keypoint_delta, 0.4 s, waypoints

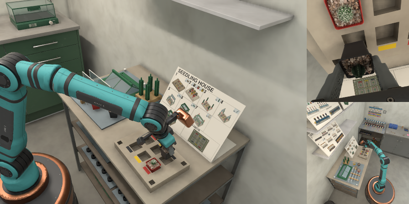R 90 758 697, 28 94 20, -58 0 81, 49. Base. Camera 865, 2 60 80, 100 -4 0

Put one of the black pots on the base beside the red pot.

R500514499494500508505500493 B500500500
